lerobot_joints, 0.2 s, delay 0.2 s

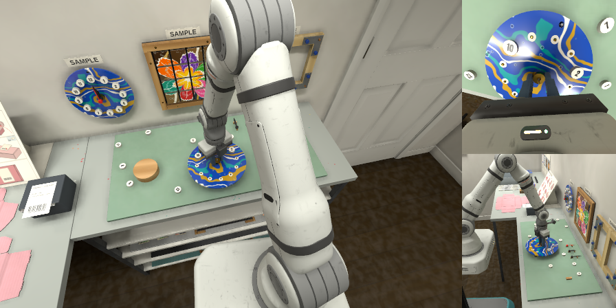R joints -18 35 121 0 25 166, 487 136 58, 0 0 -100, 53 -85 0, 24. Torso joints 525. Base. Head -7 53. Camera -3 141 748, 59 -7 -80, -12 -99 0
{"j1.pos": -17.6, "j2.pos": 34.8, "j3.pos": 120.5, "j4.pos": 0.0, "j5.pos": 24.6, "j6.pos": 165.6, "grip.pos": 22, "t1.pos": 524.9, "forward.pos": 0.0, "left.pos": 0.0, "turn_left.pos": 0.0, "pan.pos": -6.8, "tilt.pos": 53.3}

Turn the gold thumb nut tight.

{"j1.pos": -17.7, "j2.pos": 34.9, "j3.pos": 120.4, "j4.pos": 0.0, "j5.pos": 24.7, "j6.pos": 165.7, "grip.pos": 35, "t1.pos": 524.9, "forward.pos": 0.0, "left.pos": 0.0, "turn_left.pos": 0.0, "pan.pos": -6.7, "tilt.pos": 53.2}
